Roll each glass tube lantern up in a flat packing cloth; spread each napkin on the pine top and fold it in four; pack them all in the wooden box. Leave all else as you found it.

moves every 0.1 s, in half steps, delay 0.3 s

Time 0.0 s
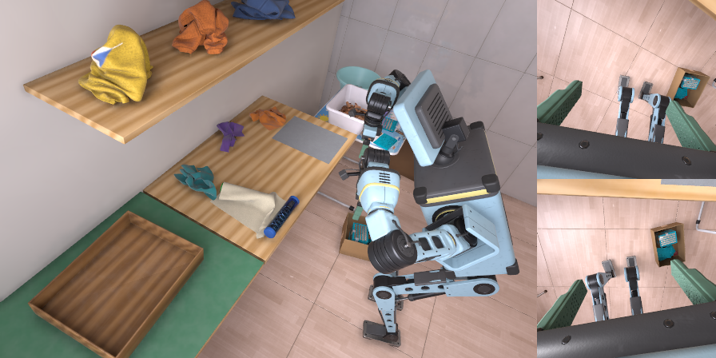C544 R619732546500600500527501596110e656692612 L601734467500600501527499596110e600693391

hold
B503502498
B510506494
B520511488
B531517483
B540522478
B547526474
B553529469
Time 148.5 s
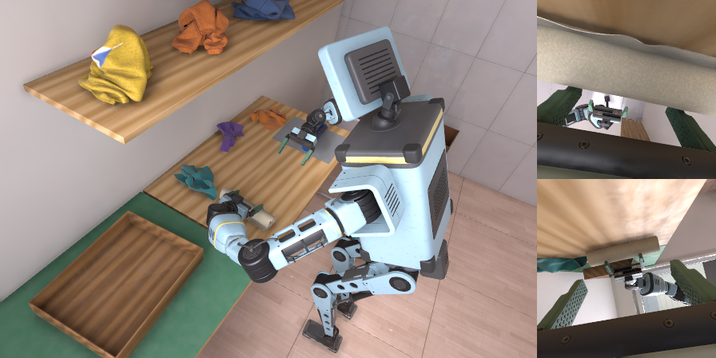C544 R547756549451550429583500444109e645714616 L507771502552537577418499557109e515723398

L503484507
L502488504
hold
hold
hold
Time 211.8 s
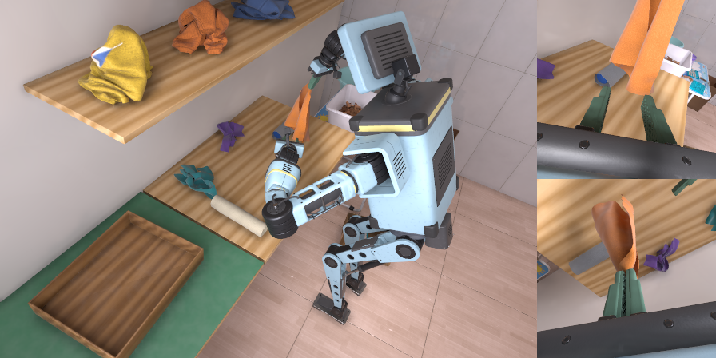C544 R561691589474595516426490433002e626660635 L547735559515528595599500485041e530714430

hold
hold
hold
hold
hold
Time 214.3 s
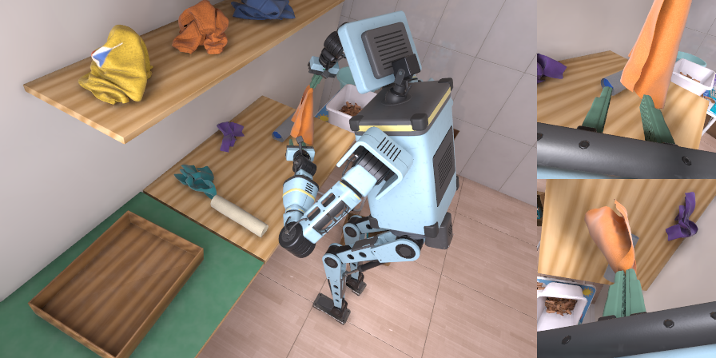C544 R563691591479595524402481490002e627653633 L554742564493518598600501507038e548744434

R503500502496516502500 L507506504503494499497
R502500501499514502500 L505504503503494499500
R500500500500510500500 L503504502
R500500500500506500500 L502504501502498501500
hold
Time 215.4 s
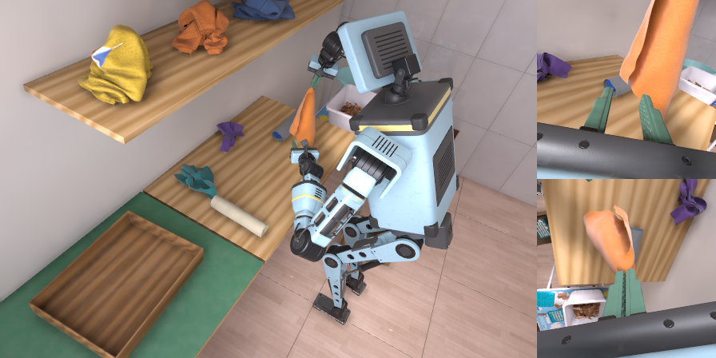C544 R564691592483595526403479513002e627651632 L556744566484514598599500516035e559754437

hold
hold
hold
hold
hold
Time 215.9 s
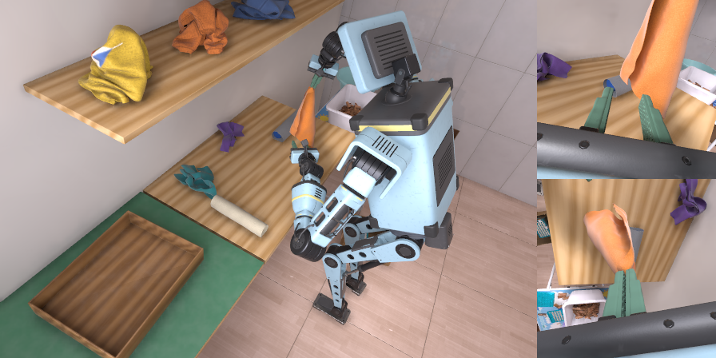C544 R564691592483595526403479513002e627651632 L556744566484514598599500516035e559754437

hold
hold
hold
hold
L501500503500498500500
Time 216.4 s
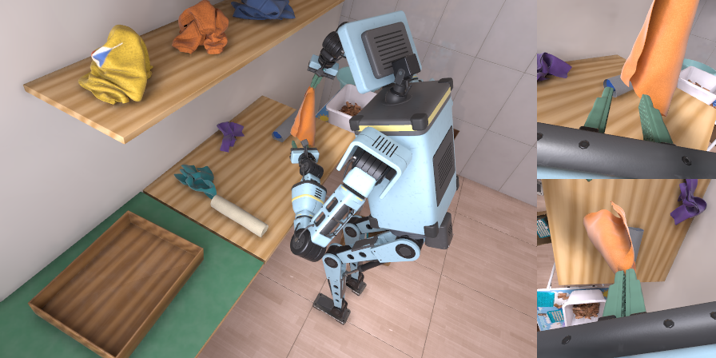C544 R564691592483595526403479513002e627651632 L556744566484514598599500516035e559754437

L500500507500496500500
L501502514500492500500
L500504519502490501497
L501502522502486501500
L499502525502484501497
L499504525503484499500
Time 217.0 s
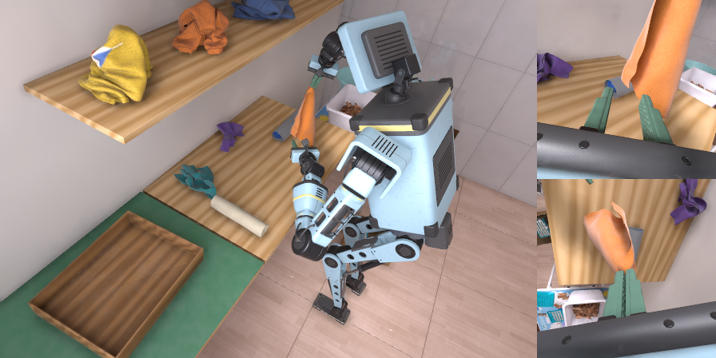C544 R564691592483595526403479513002e627651632 L556744567481514597598500519035e561757439

L499504525503484499500
L500502523502486501500
L499502521502488501500
L501502514502490501500
L500502507500494500497
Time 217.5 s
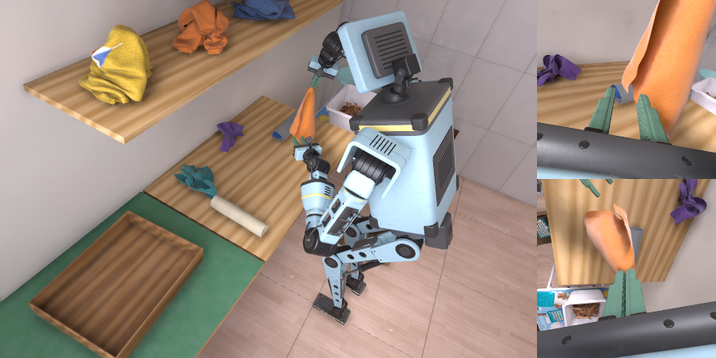C544 R564691592483595526403479513002e627651632 L556745574468512594595500532029e574766449

L501500503500498500500
hold
hold
hold
hold
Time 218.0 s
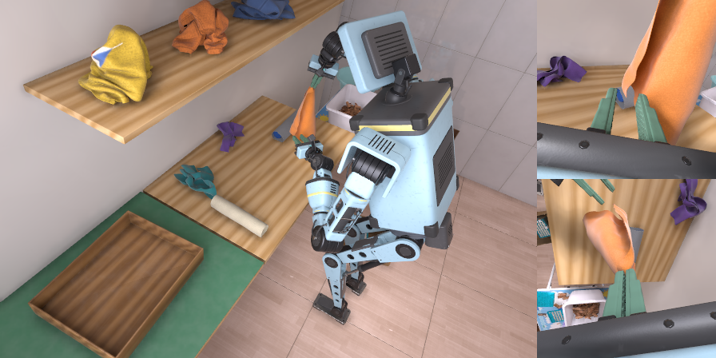C544 R564691592483595526403479513002e627651632 L556745577461511592592500539026e581769455

hold
hold
hold
hold
hold
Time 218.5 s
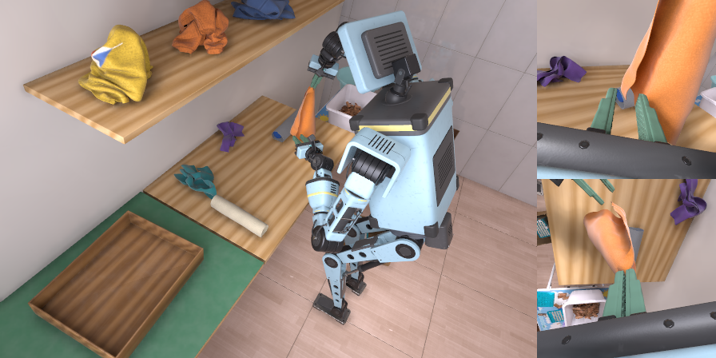C544 R564691592483595526403479513002e627651632 L556745577461511592592500539026e581769455

hold
L498500503
L496502507
L496502511
L493502515
L491504518
L490504520
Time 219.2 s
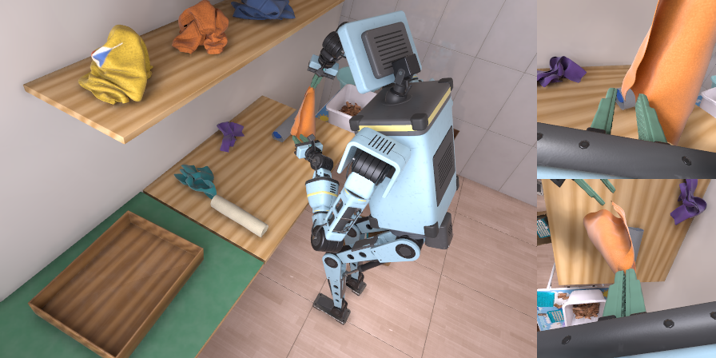C544 R564691592483595526403479513002e627651632 L555746578461511592592500539026e580769456

L491502518
L492502516
L495502513
L498502508
hold
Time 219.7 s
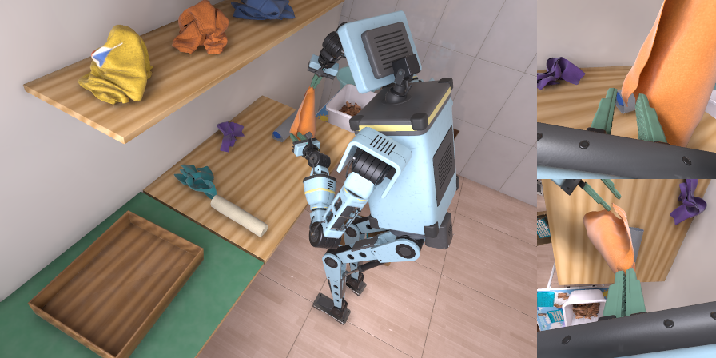C544 R564691592483595526403479513002e627651632 L553746583461511592592500539026e579769460

hold
hold
L502500501500500500494
L505500503500500500486
L510500503
L510500503500500500488
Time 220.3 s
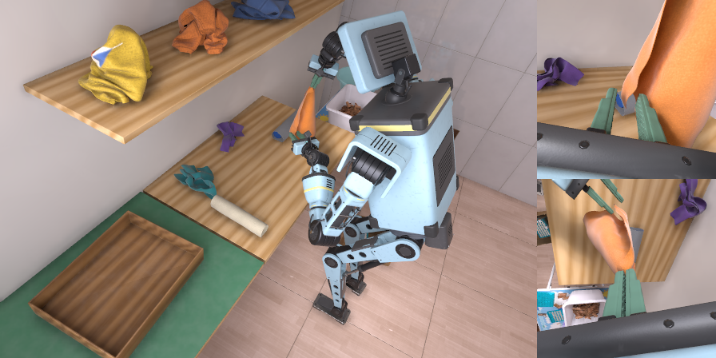C544 R564691592483595526403479513002e627651632 L552747585461511592592500539026e579769462

L508500502
L507500504
L505500503
hold
hold
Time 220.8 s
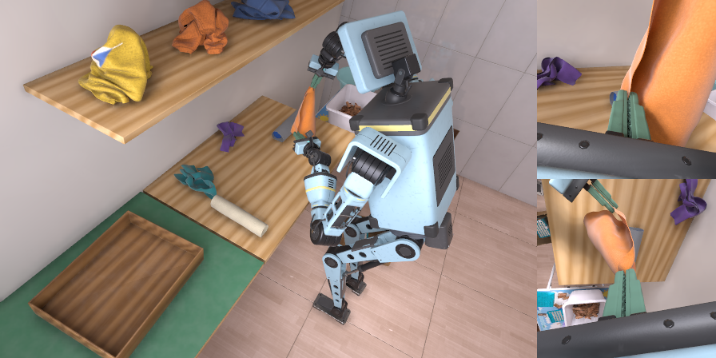C544 R564691592483595526403479513002e627651632 L555746586461510592592500539002e581770463

hold
hold
hold
hold
hold
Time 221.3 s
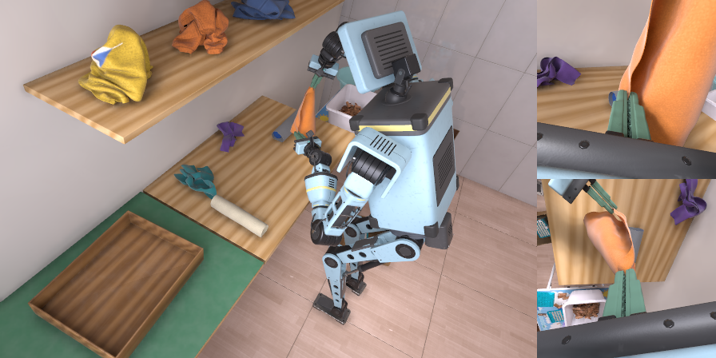C544 R564691592483595526403479513002e627651632 L555747586461510592592500539002e581770463

hold
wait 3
R500500500498502503500 L496498495498502499500
R500502500494506506500 L491494488496506500500
R499504502490510508500 L485486479491514499500
R496504502488512512500 L480482472488520497500
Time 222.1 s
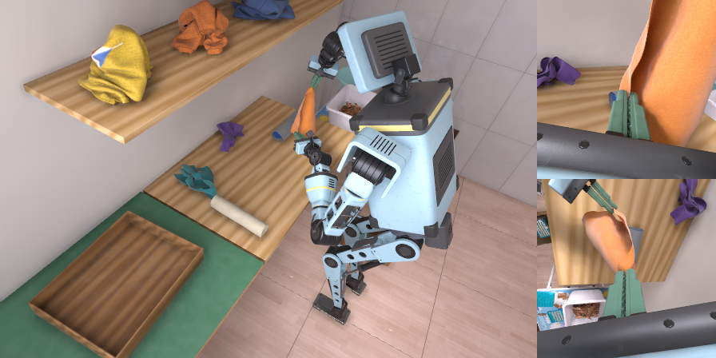C544 R564691592483595526403479513002e627651632 L555747586461511592592500539002e581770463

R495504501486514515500 L474476461486524496500
R495506501484518519500 L473474456483528497500
R496506502483518520500 L471474455483530497500
R496506502483518520500 L471474455481530496500
R495506504483516520500 L471472455481530496500
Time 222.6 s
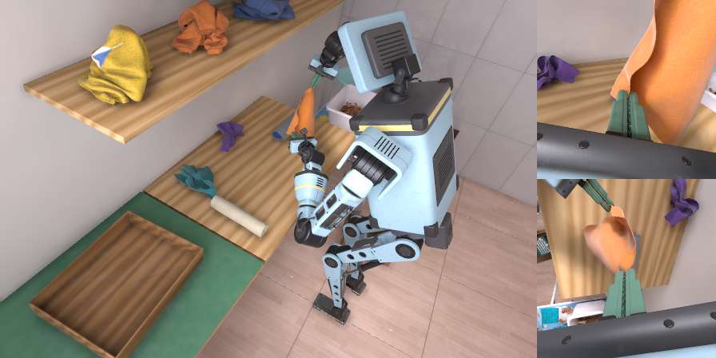C544 R563692592476595520407472523002e630653635 L551743579474519595597501526002e561762455

R492506505485514517500 L469474458480528498500
R490508505487510513500 L469476465479528499500
R489510507488506512500 L469474470478526501500
R486512508492502509500 L469476477479524504500
R485514510496500507500 L471476482478524505500e471438506
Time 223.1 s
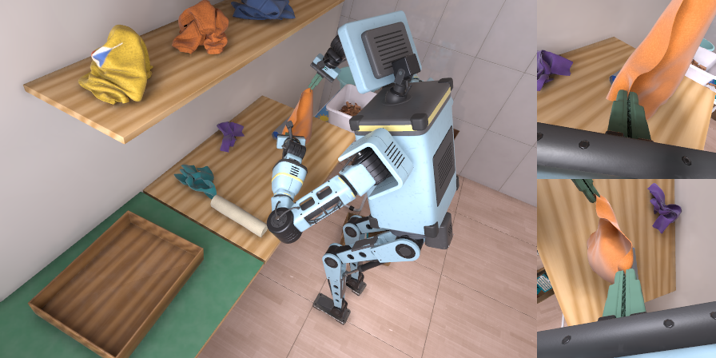C544 R562694593461592510418460542002e637658641 L543736567500536593600501500002e535733441

R483514509499498506500 L472476485476526504500
R483514509496496507500 L470476484475526506500
R483514509496496507500 L473478484475524506500
R483514509496498507500 L473478484477524507500
R482514510496498507500 L470478484477524507500
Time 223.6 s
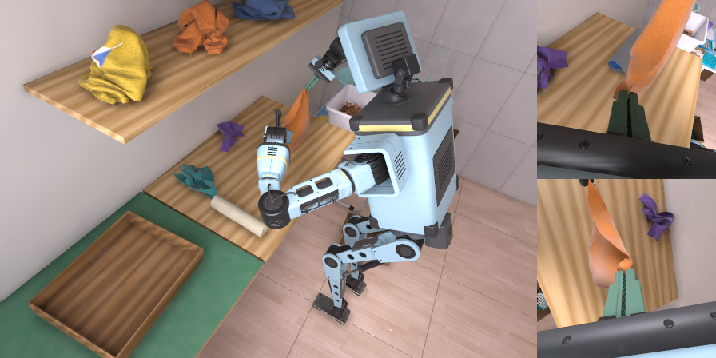C544 R557698595453588505423456546002e639664645 L534729560520557580596503474002e524712441

R481514512497498505500 L469478486477522507500
R476516513497496505500e499510502 L467480492479516511500
R471520513496498502500 L464484497481510516500
R466522517496498502500 L460490504482504522500
R463524520495498501500 L457492509484498527500
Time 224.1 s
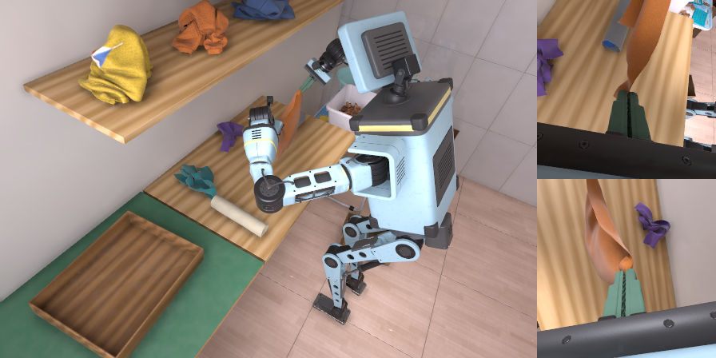C544 R552702598449586501424454546002e640668646 L526723556530574561589502454002e520705451

R459526522496498500500 L455494513486496531500
R456526523496498500500 L456494515486494531500
R456528523 L453494516486494531500
R457526521496500500500 L455494517488494532500e496472530
R458526524497500498500 L456494515488494532500e497470528
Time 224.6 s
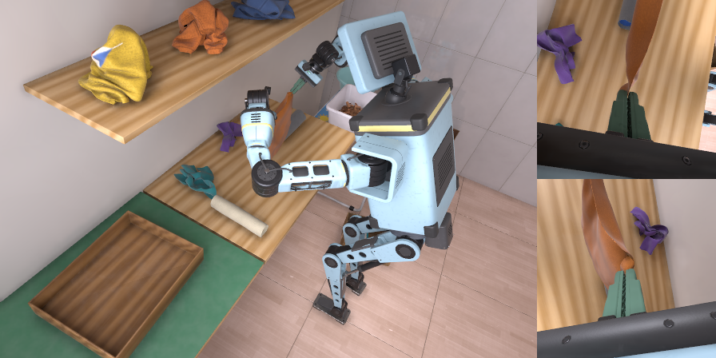C544 R544707603448585496423455546002e637672646 L516720558515586549586513451002e518699459

R459526522497498498500 L457492514487494529500
R463524520496498500500 L460494513489496526500
R467518515 L465494512490496524500
R477512512497500501500 L476496509494496517500
R486508508 L487496506496498511500
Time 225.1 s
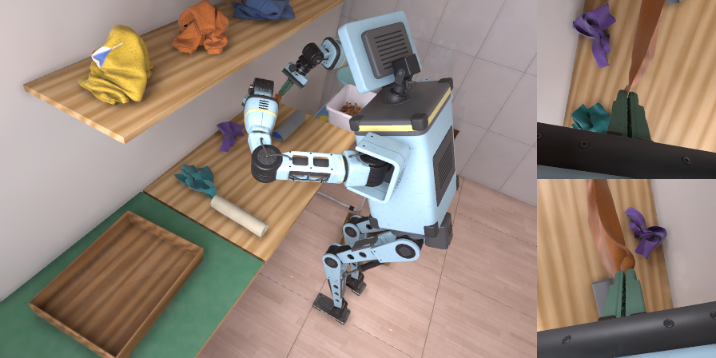C544 R532715609449586493422458546002e630677644 L504719562487591538583532453002e517692468

R493504503 L493498500
hold
R500500500
hold
hold
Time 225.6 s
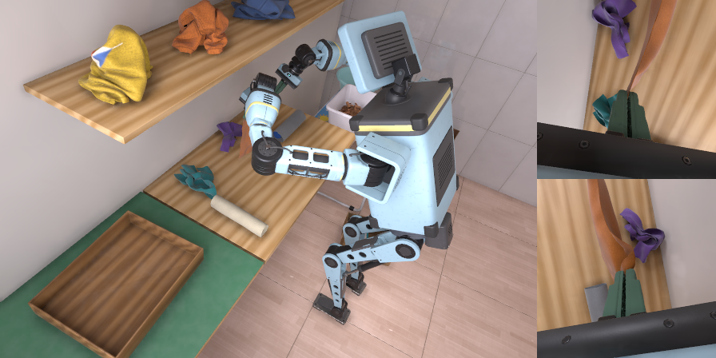C544 R526718612449586490422459547002e627680642 L498718564473591532579540453002e517690472

hold
hold
hold
hold
hold
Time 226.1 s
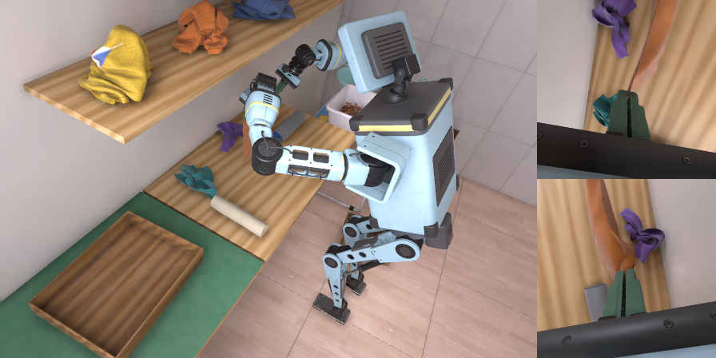C544 R526718612449586490422459547002e627680642 L498718564473591532579540453002e517690472

hold
hold
hold
hold
hold
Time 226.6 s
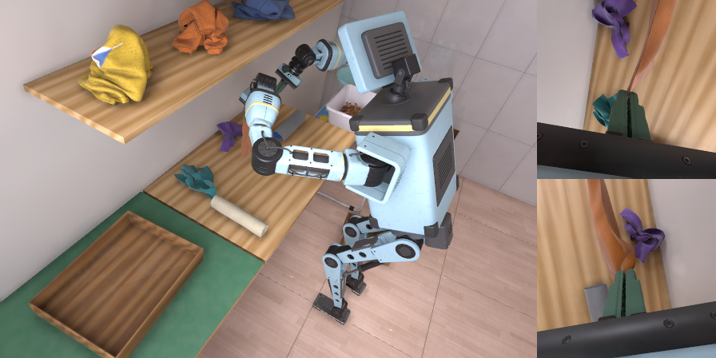C544 R526718612449586490422459547002e627680642 L498718564473591532579540453002e517690472

hold
hold
hold
R504506498 L504506498
R510514495 L509514493
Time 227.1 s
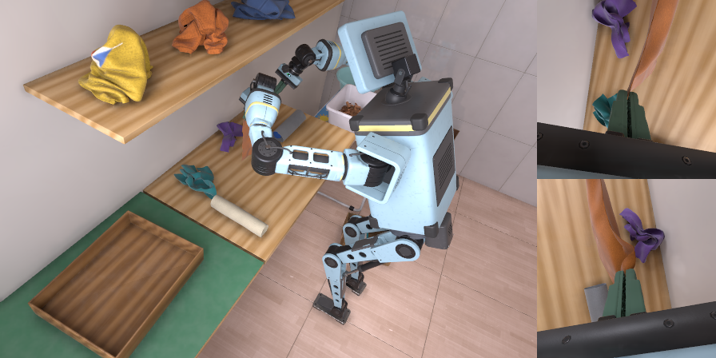C544 R526718612449586490422459547002e627680642 L498718564473591532579540453002e517690472

R518524490 L516524489
R525532485 L524532484
R533544480 L531544479
R537550478e522512513 L536550475
R540552475501500498500 L542554474
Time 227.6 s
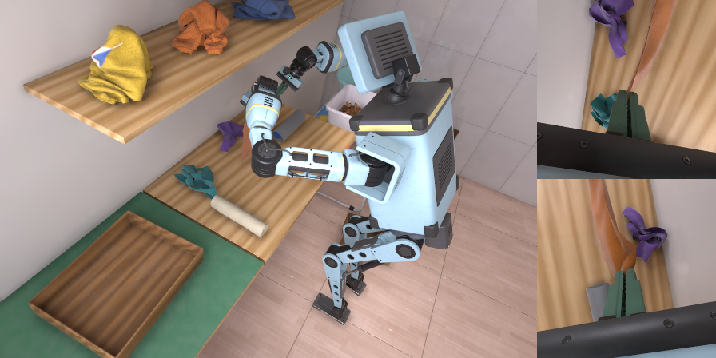C544 R528721611449586491422459547002e628681643 L500721563473591532579540453002e517691470

R543552475 L543554475
R544556473501500498500 L545554476
R545554476 L546552474
R546554474501502498500 L544554473
R544552473 L544554473e506522475
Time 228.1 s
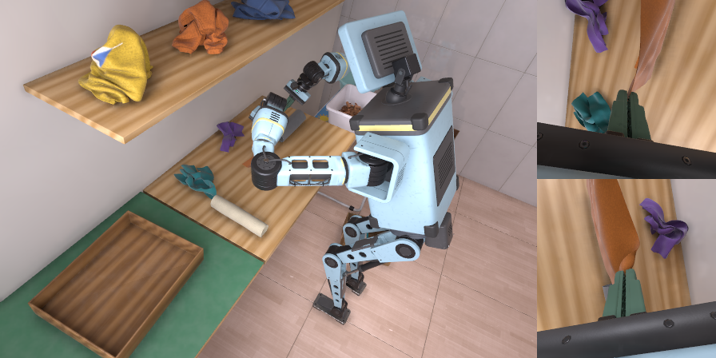C544 R539734605450586491422459547002e634686647 L510734556473591533579540453002e517698463

R545556471501500498500 L546554474e506520478
R545554476501500498500 L544554473e507522481
R545552476e515542502 L543552475
R543552475503502499500e514558499 L543552475499500502500
R540548475503502499500e517574494 L542548476
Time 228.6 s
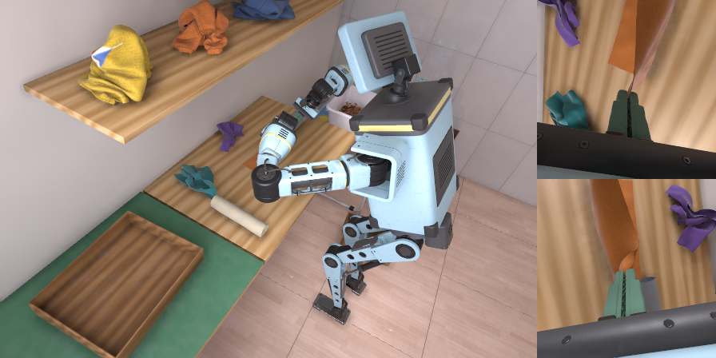C544 R551749597451587492422459547002e638693649 L522749549473591533579540453002e519705456

R542550476504502498500e522586490 L543548475
R541548478504502498500e525586485 L540546475497500501500
R539546477504502498500e526580480 L540546475
R539546477504502498500e525572478 L541546478499498502500
R540546475504502498500e525568478 L540546475499498502500
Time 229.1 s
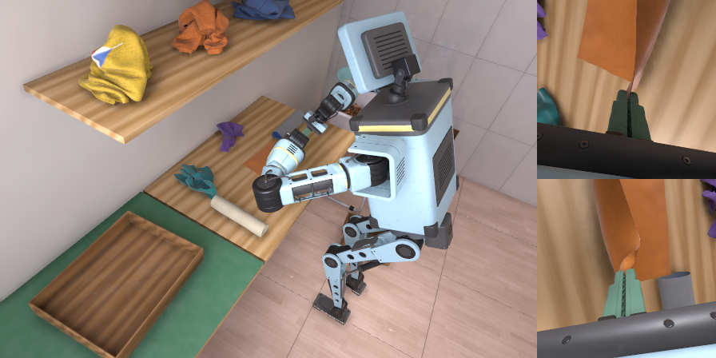C544 R562763590452588495421460547002e643710648 L534762542472591532578541453002e521712452

R539544477504502498500e526562476 L540542475497500501500
R537540478505504499500e524556475 L537536478496500502500
R536534479505504499500e520550475 L537532480
R534530478507504497500e518546474 L536530479497498501500
R529522483507502497500e513538475 L529522483496498502500
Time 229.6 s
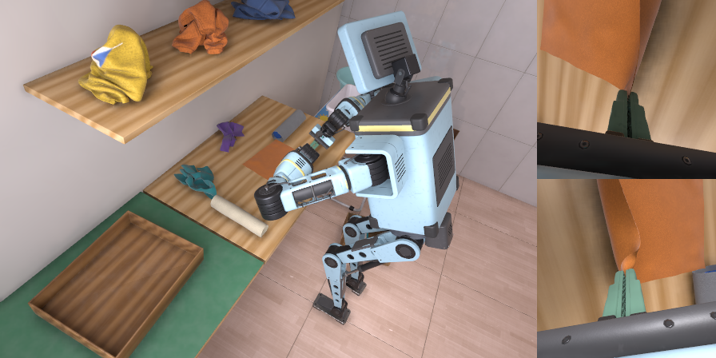C544 R573775584454589498421460547002e650729642 L544775536471591530578540453002e524719451

R525518485505502496500e511530478 L525516485
R518514490504502498500e507522485 L518512490499498502500
R509506493503502499500e503514490 L511508493
R505504496
hold
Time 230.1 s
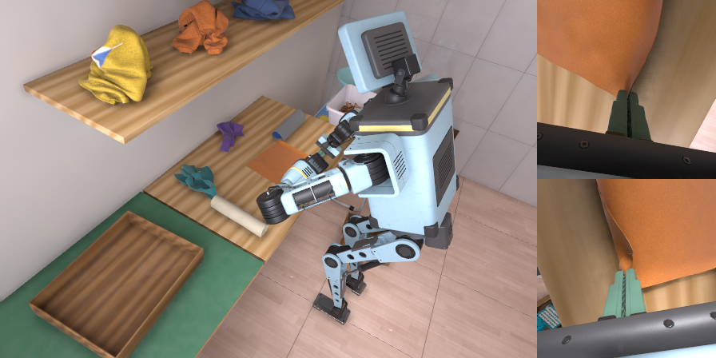C544 R582783579456590504421460547002e655741636 L553782531469591527578541453002e527725452

hold
hold
hold
R500500500500500500510 L500500500500500500510
R500500500500500500505e506506494 L500498500500500500504
R503498499e510512492 L501498498500500500508
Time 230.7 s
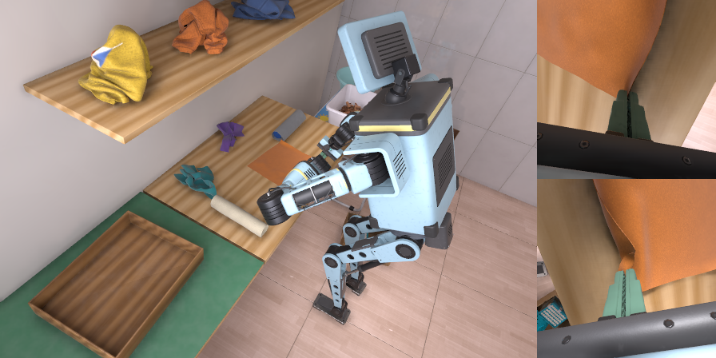C544 R583784578457590506422459547002e655742634 L554783530469591527578541453002e527727452

R503496499e511514490 L504498498
R504496498500500500514e508514491 L504496498500500500509
R504494498e508512491 L504494498
R504492498501500498514e502508492 L504492498498500499508
R504486498 L503488499
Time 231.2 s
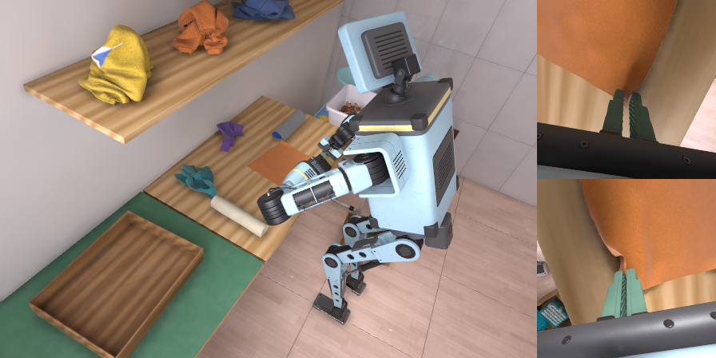C544 R584783578457590506422459547005e657744633 L555782529469591527578541453016e527726452

R501478498501502494505 L502480501497500498505
R500468500502502489500 L500470500492498493500
R499470502502502489500 L497470501
R500486500 L499486502498500496500
hold
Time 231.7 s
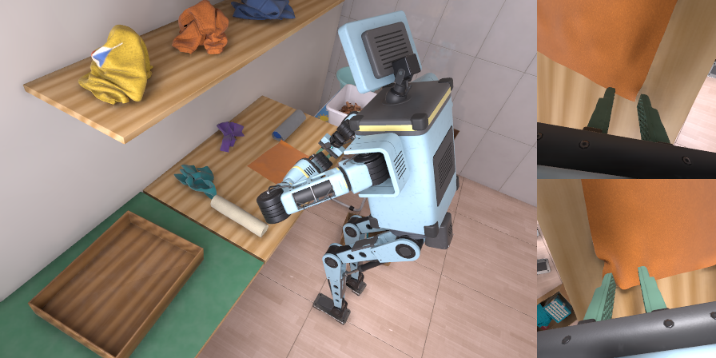C544 R584779577460591507421462547031e656746631 L556778529470592525579538452031e526725453

L500500500
hold
R492490505500502496503 L493490503497500498503
R481472512500502488500 L482474510492498493500
R467464520500502484500 L467466520490498489500
R453466528499502483500 L452468529490500489500
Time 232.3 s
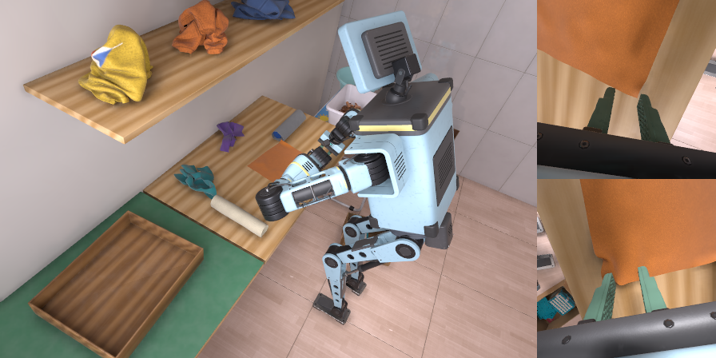C544 R584776577464593508420465548031e651745630 L555775529473594522580535452031e525723454

R442472535499502483500 L442474535490500489500
R433476541500502484500e445466502 L433478537490500489500
R430482542499502486500e446464500 L430482539490500489500
R430484542498502487500 L430484542490498489500
R430490542497502486500 L432490543493498489500
